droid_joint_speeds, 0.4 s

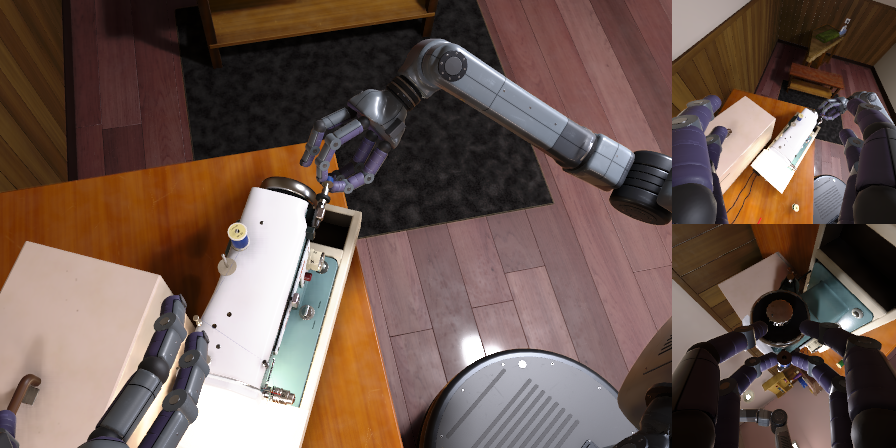R joints 29 11 -22 93 78 -75 153, 686 92 267, 8 92 -38, -49 -29 -82, 39, tips 22 -29 176, 22 29 176, -22 17 173, -22 -17 173. L joints 11 77 45 85 -74 96 -109, 520 540 717, 73 -44 -53, -42 -89 16, 151, tips 22 88 176, 22 -88 176, -22 -88 176, -22 88 176. Torso joints 698. Camera 301 485 1254, 28 -31 -91, -72 -69 2

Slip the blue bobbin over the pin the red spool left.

[-0.14, 0.08, -0.12, 0.35, -0.45, 0.19, 0.33, 0.74, 0.000, 0.000, 0.000, 0.000, 0.000, 0.000, 0.000, 0.000, 0.000, 0.000, 0.000, 0.000, 0.00, 0.00, 0.00, 0.00, 0.00, 0.00, 0.00, 0.00, 0.000, 0.000, 0.000, 0.000, 0.000, 0.000, 0.000, 0.000, 0.000, 0.000, 0.000, 0.000, 0.000]
